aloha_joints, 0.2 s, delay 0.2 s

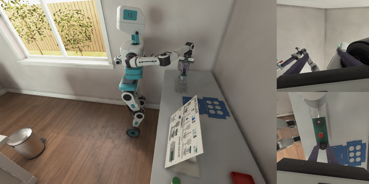R joints 102 25 -92 72 -80 96 -19, 550 -147 216, 0 0 -100, 91 -41 0, 29. L joints -59 -8 20 137 -22 84 -50, 179 188 328, 44 -46 77, -79 22 58, 128. Torso joints 375. Base. Camera 251 -1270 823, -12 79 -60, 99 10 -6
[-1.036, -0.138, 0.351, 2.398, -0.390, 1.470, -0.874, 1.00, 1.782, 0.433, -1.609, 1.252, -1.402, 1.675, -0.329, 0.22, 0.375, 0.000, 0.000, 0.000]

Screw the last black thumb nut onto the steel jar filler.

[-1.036, -0.138, 0.350, 2.399, -0.390, 1.468, -0.873, 1.00, 1.795, 0.435, -1.638, 1.259, -1.386, 1.655, 0.527, 0.00, 0.375, 0.000, 0.000, 0.000]
